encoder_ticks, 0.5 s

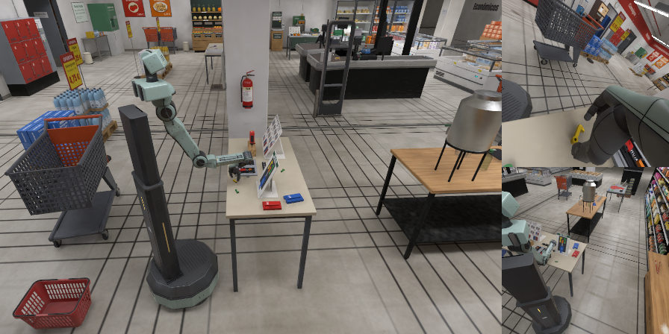R joints 22 18 72 33 -107 -113, 516 -67 900, 0 0 -100, -11 99 0, 33, tips 19 20 149, 19 92 150, 8 52 90, -13 48 80. Torso joints 823. Base. Camera -540 -1603 2133, 53 67 -52, 78 -62 0
2295,2258,2869,2429,831,764,33,19,20,149,19,92,150,8,52,90,-13,48,80,823,0,0,2048

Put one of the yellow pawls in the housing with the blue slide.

2295,2261,2826,2422,863,740,33,20,20,149,19,92,150,8,52,89,-13,48,80,823,0,0,2048
